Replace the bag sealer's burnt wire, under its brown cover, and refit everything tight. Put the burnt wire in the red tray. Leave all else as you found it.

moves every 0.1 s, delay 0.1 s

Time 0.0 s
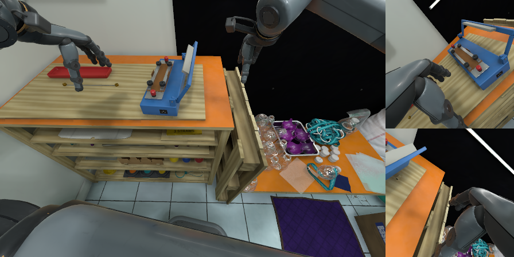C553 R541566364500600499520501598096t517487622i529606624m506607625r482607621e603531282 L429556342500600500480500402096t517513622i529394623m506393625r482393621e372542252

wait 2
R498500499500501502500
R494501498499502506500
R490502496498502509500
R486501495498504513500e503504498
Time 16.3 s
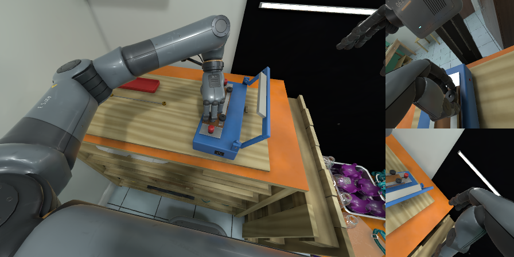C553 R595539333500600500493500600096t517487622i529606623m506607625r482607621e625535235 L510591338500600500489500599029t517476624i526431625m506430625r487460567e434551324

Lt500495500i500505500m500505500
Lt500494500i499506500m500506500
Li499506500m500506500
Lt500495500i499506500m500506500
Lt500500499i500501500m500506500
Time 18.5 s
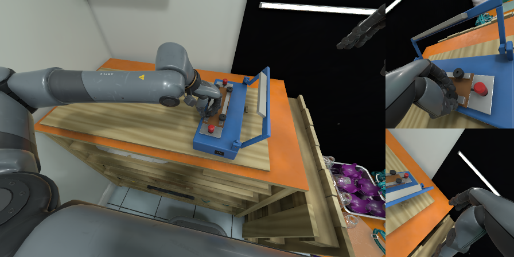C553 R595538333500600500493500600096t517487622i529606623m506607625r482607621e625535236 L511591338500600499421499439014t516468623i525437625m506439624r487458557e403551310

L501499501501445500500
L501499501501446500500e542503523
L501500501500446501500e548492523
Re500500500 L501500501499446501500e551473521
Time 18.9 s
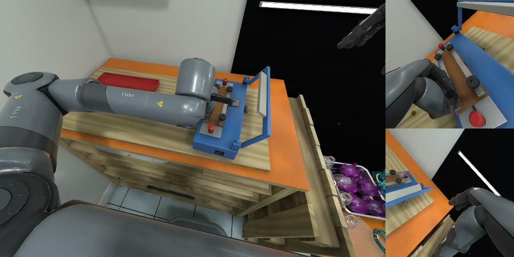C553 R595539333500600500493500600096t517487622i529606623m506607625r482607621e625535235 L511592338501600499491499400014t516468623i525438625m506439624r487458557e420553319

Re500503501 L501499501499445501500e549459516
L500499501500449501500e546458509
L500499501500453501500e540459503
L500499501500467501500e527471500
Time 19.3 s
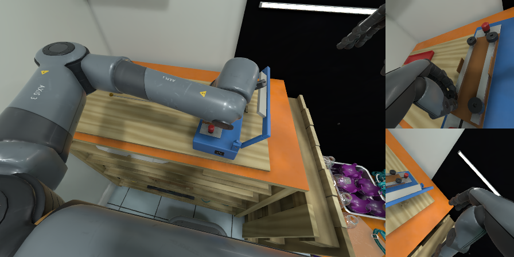C553 R595539333500600500493500600096t517487622i529606623m506607625r482607621e625535235 L511591338501600500558499418014t516468623i525438625m506439624r487458557e434540324

L500499500499485501500
hold
Lt507465483
Lt507467485m500517492
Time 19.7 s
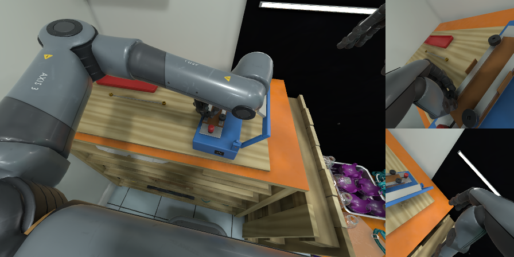C553 R595538333500600500493500600096t517487622i529606623m506607625r482607621e625535235 L511591338500600500579500439014t515468623i525438625m506439624r487458557e442533324

Lt503483494i499509497m500508496
L500498500500501499500t499500500i500501500m500500501e498493499
L500498500500502499500t499501500i500499500m500499500e499488498
L500499500500502500500t499501500i500499500m500499500e500488498
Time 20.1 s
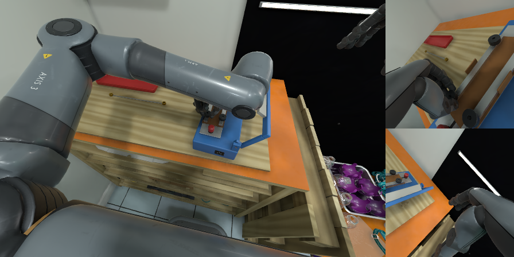C553 R595539333500600500493500600096t517487622i529606623m506607625r482607621e625535235 L511591338501600500579499438017t516470623i525436625m506437625r487458557e441531323

L500499500500512500500t500501499i500498499m500498499e495480495
L500499500500527500500t500502499i500497499m500497499e486467490
L500499500500540500500t500505500i500495500m500494500r500501504e474473489
L499499499500549500500t501504501i500497501m500495500r500501505
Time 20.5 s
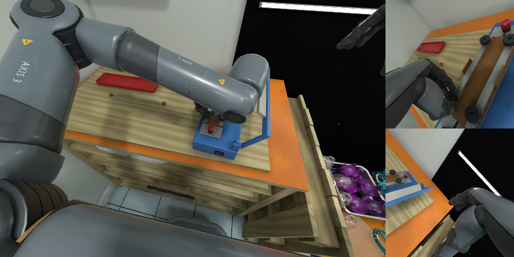C553 R595539333500600500493500600096t517487622i529606623m506607625r482607621e625535235 L511591338500600500558500419022t516473623i525434624m506434624r487458557e435520320

L498500499500553500500t501502501i500499500m500497500r500501505
L498501500500554500500m500500499r500501505
L499501500499554500500m500501500r500501505
L499501499499555499500
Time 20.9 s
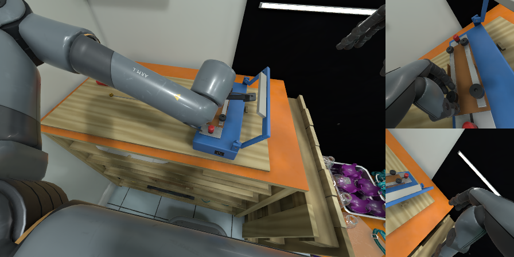C553 R595539333500600500493500600096t517487622i529606623m506607625r482607621e625535235 L511591338499600499482499402028t517476624i525432624m506431624r487460564e415522314

L499500499500551499500
L499500500500547499500e477499483
L499500501499544499500
L499500501499540499500
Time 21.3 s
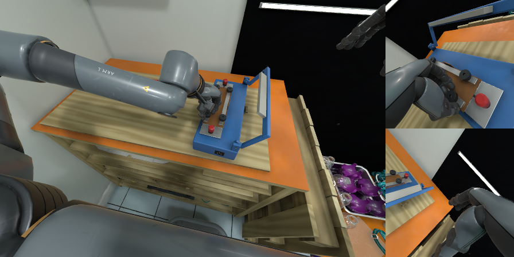C553 R595539333500600500493500600096t517487622i529606623m506607625r482607621e625535235 L511591337499600500425499434028t517475624i525432624m506431625r487460566e405523308

L500500501500537499500
L500499502500536500500e505506506
L500500501500538500500e506524513
L500500499500541500500e509534517
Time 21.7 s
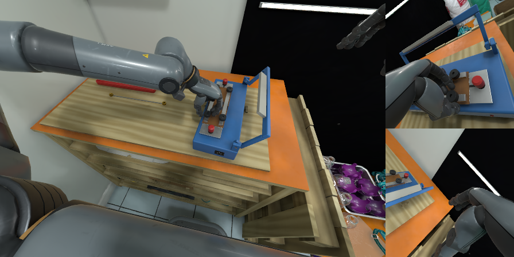C553 R595538333500600500493500600096t517487622i529606623m506607625r482607621e625535236 L510590338500600500400500493027t517475624i525432624m506431625r487460566e405526309

L499500500500545500500
L500500500500550500500
L501500499499554500500
L501501499500554501500e544514521
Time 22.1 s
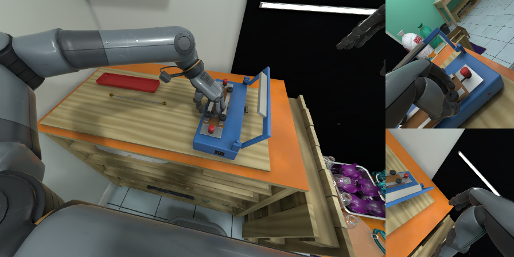C553 R595539333500600500493500600096t517487622i529606623m506607625r482607621e625535235 L510591338501600501414500551027t517475624i525432624m506431625r487460566e412535315

L500501500500552501500
L500500500500548501500e544503513
L499500500501535501500
L499500500501517502500
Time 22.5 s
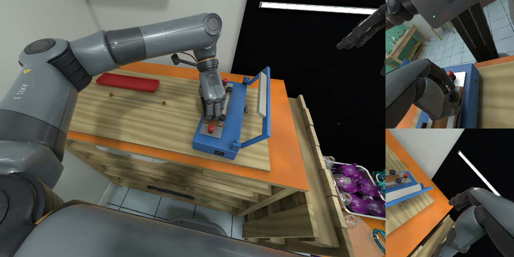C553 R595539333500600500493500600096t517487622i529606623m506607625r482607621e625535235 L511591338502600499474501597027t517475624i525432624m506431625r487460566e430540323

hold
hold
hold
hold
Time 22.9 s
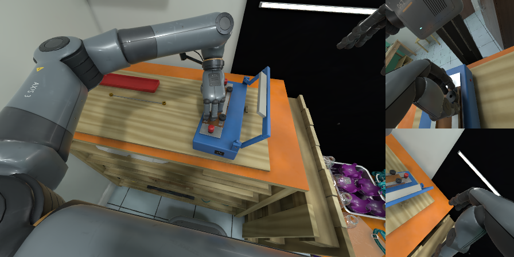C553 R595538333500600500493500600096t517487622i529606623m506607625r482607621e625535235 L510590338500600500489500599027t517475624i525432624m506431625r487460566e434540324

Lt500497500i500502500m500503500
Lt500494500i500504500m500505500
Lm500505500
Lt500495500i500504500m500505500
Lt500500499i500502500m500505500
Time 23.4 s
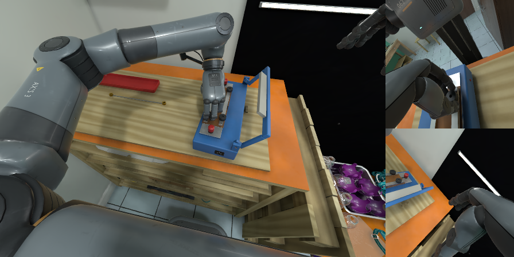C553 R595538333500600500493500600096t517487622i529606623m506607625r482607621e625535235 L510591338500600500489500599020t517471624i525435624m506436625r487460566e434540324

Lt500498499i500501500m500501500
Lt501490497i500503499m500503498r500500499
Lt502483495i500506498m500505497r500500497
L500500500500497500500t502485496
L500500500500482500500r500500497
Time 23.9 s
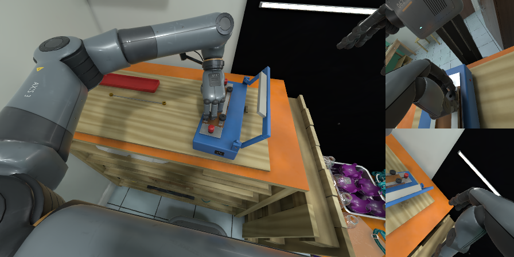C553 R595538333500600500493500600096t517487622i529606623m506607625r482607621e625535235 L510591338500600500488500599016t516469623i525436624m506438624r487460564e434540324

L500500499500465500500i500506498m500506497r500500497
L499499499500454499500t502486496i499507498r500500497e458493487
L500499499500448499500m500506498r500500497
L500500500500446500500t502484496r500500497e457484479
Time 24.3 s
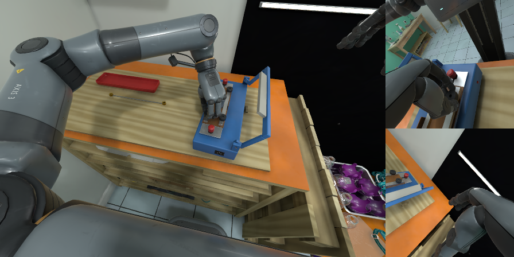C553 R595538333500600500493500600096t517487622i529606623m506607625r482607621e625535235 L510591338500600500446500584016t517469623i525436624m506438624r487460561e423539321

L500500500500447500500t502483495i499508498m500507497
L500500500500451500500t502482494i499509497m500508496r500499498e471477478
L500500500500455499500
L500500500501458499500m500508497r500499499e486480484
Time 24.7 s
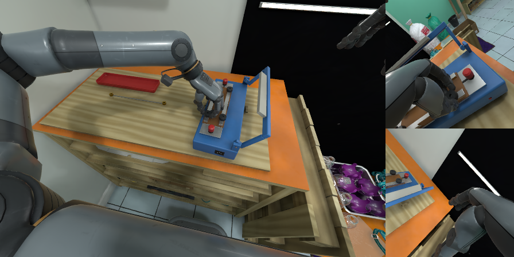C553 R595538333500600500493500600096t517487622i529606623m506607625r482607621e625535236 L510591338499600500401499513015t517468623i525435624m506438624r487459558e405528310

L501500500500460500500r500499499
L501500500500462500500e497492495
L501500500500459500500
L501500501500457499500
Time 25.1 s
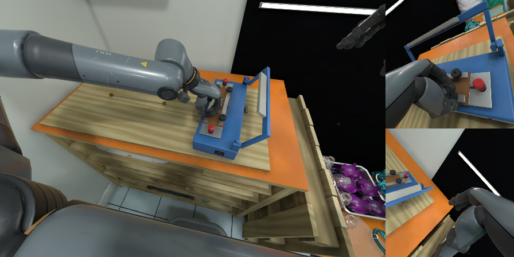C553 R595539333500600500493500600096t517487622i529606623m506607625r482607621e625535235 L510591338499600499408499461015t516468623i525436624m506438624r487458557e403524307

L501500501500453499500e515503512
L501500501501450500500
L502500501501447500500
L501500502500445500500e547496523
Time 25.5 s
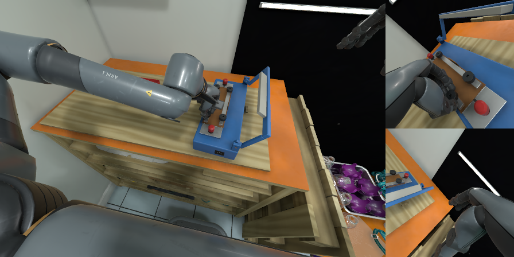C553 R595538333500600500493500600096t517487622i529606623m506607625r482607621e625535236 L511591338500600499463499407015t516468623i525436624m506438624r487458557e413526314

L501500502500445500500
L501500502500445501500e553499517
L501500502499448501500e550490509
L501500501499452501500e548473499
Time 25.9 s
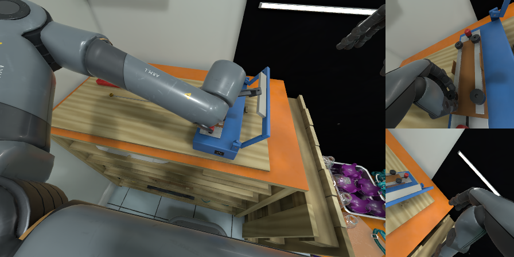C553 R595539333500600500493500600096t517487622i529606623m506607625r482607621e625535236 L511591338501600499543499410015t516469623i525436624m506438624r487458557e434523321

L500500501500460501500e540468493
L500499501500478501500
hold
hold
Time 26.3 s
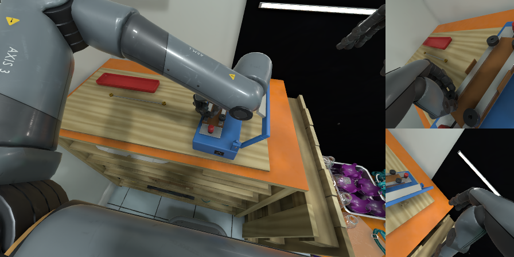C553 R595539333500600500493500600096t517487622i529606623m506607625r482607621e625535236 L510591338500600500578500438015t515469623i525436624m506438624r487458557e444515319

hold
Lt503488497i500505499m500505498r500499500e501494497
Lt501497500i500501500m500501500r500499500e502490496
L500500500499501500500t500501500i500499500m500499500r500501500
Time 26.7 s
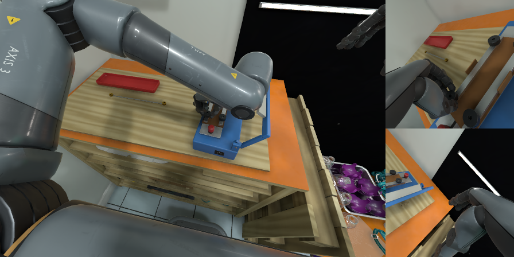C553 R595538333500600500493500600096t517487622i529606623m506607625r482607621e625535236 L511591338500600500579500438016t515469623i525436624m506438624r487458557e445514319

L500500500499504500500t500501500i500499500m500498500r500501500e499492496
L500500500500518499500t500502500i500498500m500498500e490491495
L500500500500533500500t500502500i500497500m500497500
L500500500500545500500i500498500e461504498
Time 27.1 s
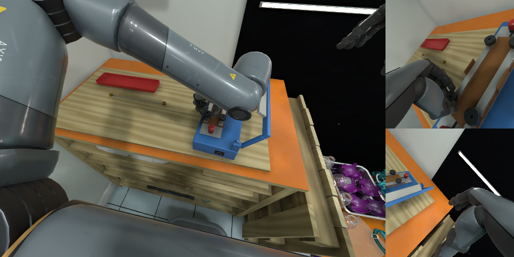C553 R595539333500600500493500600096t517487622i529606623m506607625r482607621e625535235 L511591338500600500571500429020t516472624i525435624m506436624r487458557e444510317

L499500499500551500500i500501500m500498500
L498500499500554500500m500499500
L499500499499554499500e447508484
L499501499499554499500t500501500i500499500m500499500r500501503
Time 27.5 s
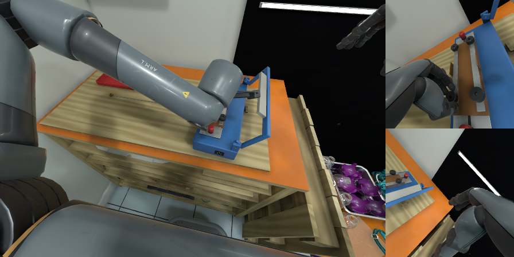C553 R595539333500600500493500600096t517487622i529606623m506607625r482607621e625535235 L511591338499600499494499400023t516473624i525434624m506433624r487458557e420514313

L499500500500553499500r500501505e458507480
L499500500500550499500t501501500r500501505
L499500501499546500500t501501500i500499500m500499500r500500505
L499500501499541500500i500499500r500500504
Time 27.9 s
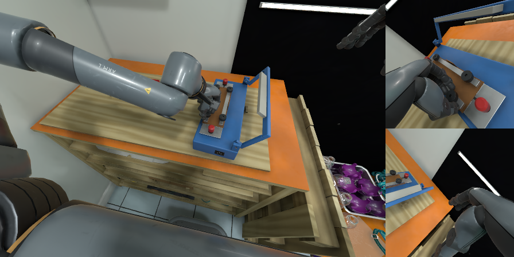C553 R595539333500600500493500600096t517487622i529606623m506607625r482607621e625535235 L511591337499600499426499433025t516474624i525433624m506432625r487460562e407515306

L500499502500536499500r500500504
L500499502500533499500
L500499501500533500500e502515509
L500500500500536500500i500499500e500532515
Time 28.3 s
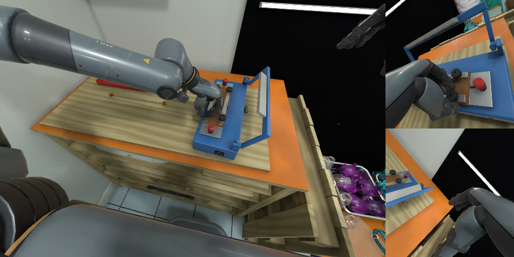C553 R595539333500600500493500600096t517487622i529606623m506607625r482607621e625535235 L510591338500600500402500482026t516475624i525432624m506431625r487460566e407516306

L500501500500539500500e504541519
L500500500499544500500
L500500500499550500500
L501500499500553500500
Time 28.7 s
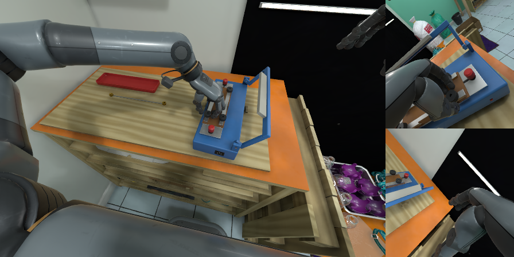C553 R595539333500600500493500600096t517487622i529606623m506607625r482607621e625535235 L510591338500600500409500542027t516475624i526431624m506431625r487460566e413531315

L500500499500555500500e544516522
L500500500500552501500
L500500501501547501500
L500500501501535501500e531501507
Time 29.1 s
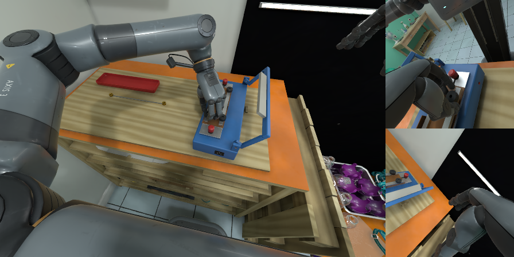C553 R595539333500600500493500600096t517487622i529606623m506607625r482607621e625535235 L510591338501600499466501594027t516475624i526431624m506431625r487460566e430538323

L499500500501517501500
L499500500
L499500500500500501500
hold
